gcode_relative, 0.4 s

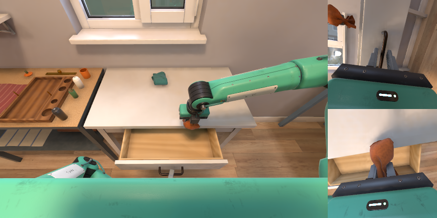R 445 -120 854, 13 0 -99, 1 -100 1, 19. L 254 -37 692, 95 -26 -17, -17 0 -98, 24. Base. Head 0 53. Camera 127 -1 1375, 60 0 -80, 0 -100 0

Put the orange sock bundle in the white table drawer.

T1 G91 G1 X-43.5 Y8.4 Z-62.3 A0.0 B6.2 C0.0 S10.0
